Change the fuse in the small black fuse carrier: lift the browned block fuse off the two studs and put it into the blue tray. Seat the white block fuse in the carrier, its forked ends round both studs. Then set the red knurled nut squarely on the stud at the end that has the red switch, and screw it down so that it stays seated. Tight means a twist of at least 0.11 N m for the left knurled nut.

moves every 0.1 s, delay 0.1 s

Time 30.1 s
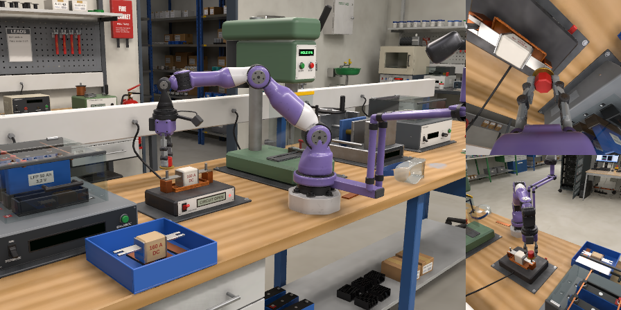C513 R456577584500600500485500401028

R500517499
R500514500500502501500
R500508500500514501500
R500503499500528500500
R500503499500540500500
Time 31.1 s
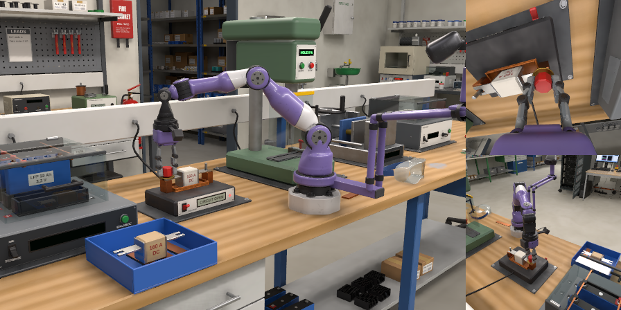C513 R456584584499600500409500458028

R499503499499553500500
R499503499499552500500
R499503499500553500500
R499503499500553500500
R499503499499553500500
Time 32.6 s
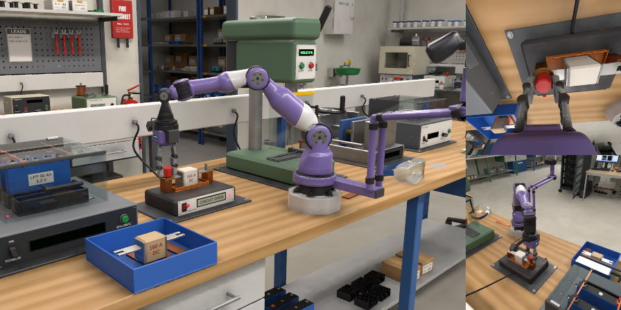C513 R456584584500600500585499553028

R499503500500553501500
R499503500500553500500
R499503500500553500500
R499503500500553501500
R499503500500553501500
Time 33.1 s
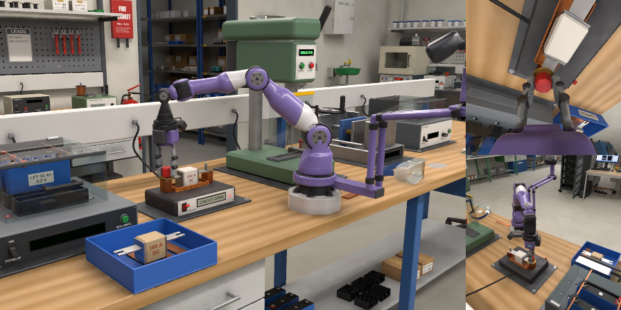C513 R456584584500600500590500457028

R500503500500553500500
R500503500500549500512
R500503500500530500500
hold
R500503500500502500500
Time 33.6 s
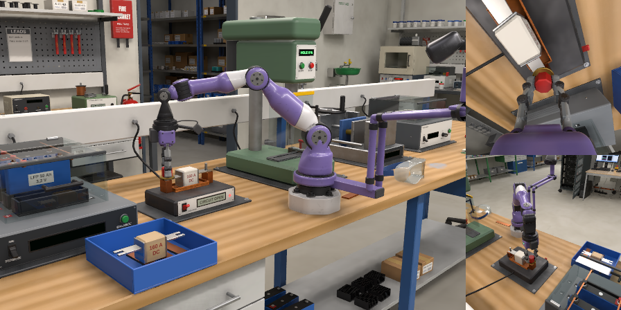C513 R456584584500600500526500404028

hold
hold
R500499500500496500500
R500498500500477500500
R500498500500457501500
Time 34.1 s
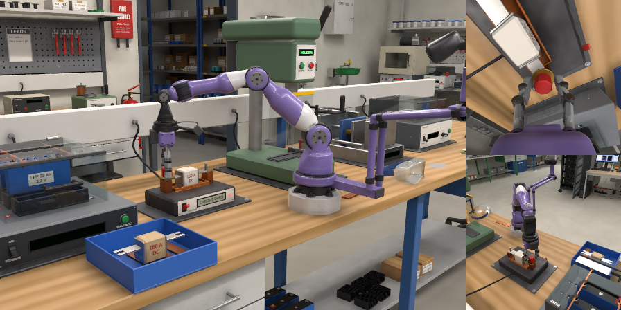C513 R456585584500600500527500404041

R500499500500449501500
R500500500500451500500
R500500500500469500500
hold
hold
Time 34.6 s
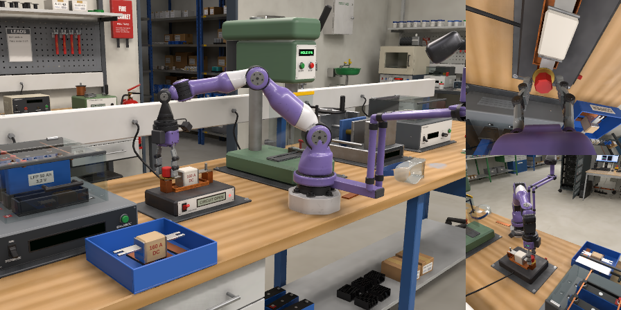C513 R456584584500600500587500451041

R500500500500500500479
hold
hold
hold
hold
hold
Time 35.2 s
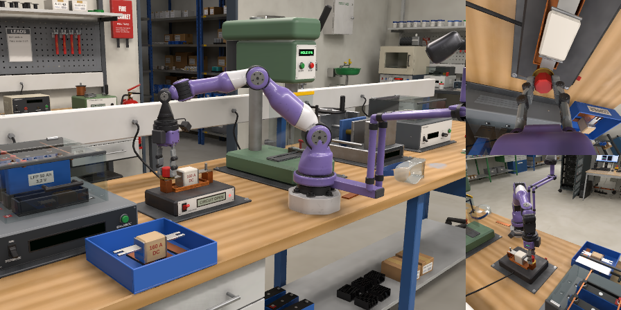C513 R456584584500600500588500452029

R499500500500502500490
R499500500500509500490
R499500500500519500500
R499501500500530500500
R499501500500539500500
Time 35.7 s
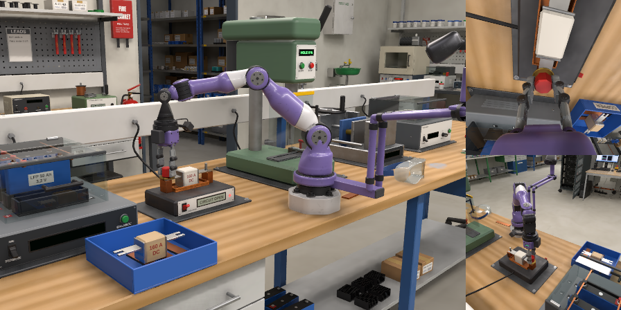C513 R456584584500600500580500440029

R499501500500543500500
R499501500500541500500
R500500500500526500500
hold
R500500500500503500500
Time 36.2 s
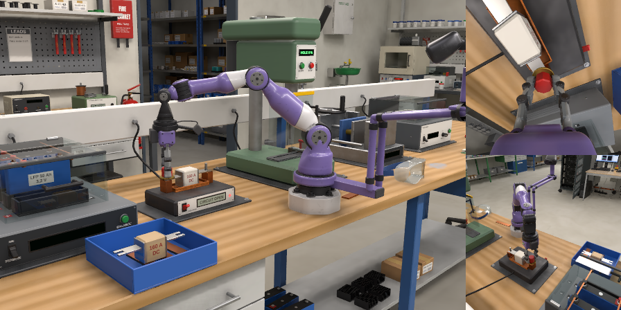C513 R455584584500600500527500404029

hold
R500500500500502500517
hold
hold
hold
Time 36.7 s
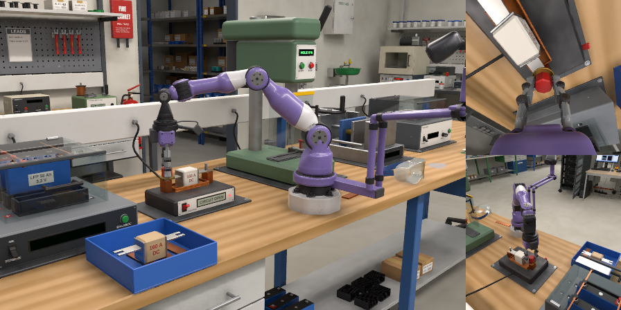C513 R455584584500600500525500403037

hold
hold
R500498500
R501486500
R503473500500499500536
R516468500500498500500
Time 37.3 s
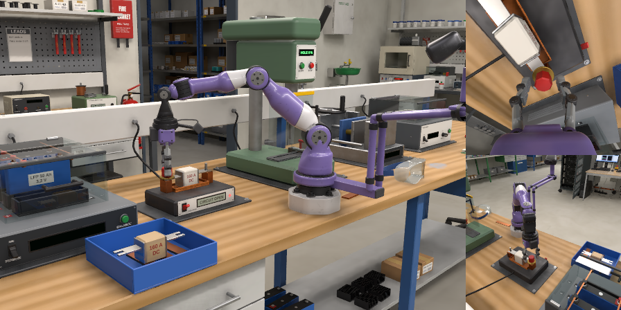C513 R456582584500600500524500403046

R529469501500497500500
R530475501500497499500
R525483501500497499500
R515492501
hold
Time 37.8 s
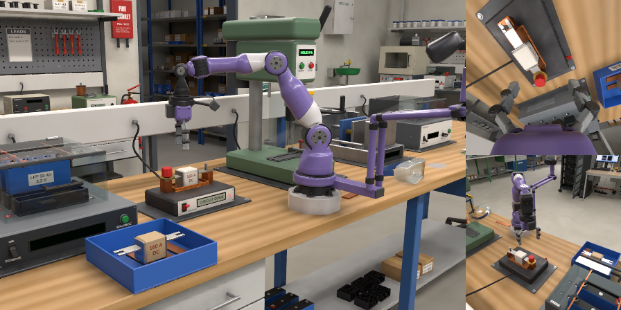C513 R468567584499600500529500404082

R501501500
hold
hold
R500500500
hold
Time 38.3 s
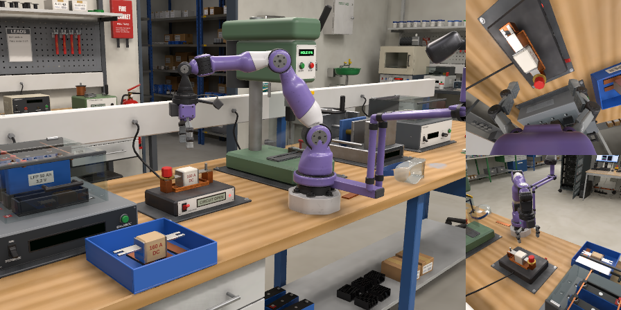C513 R469567584500600500530500404082

hold
hold
hold
hold
hold
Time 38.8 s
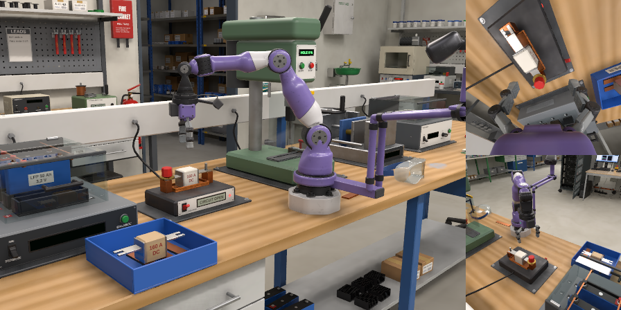C513 R469566584500600500530500404082

done
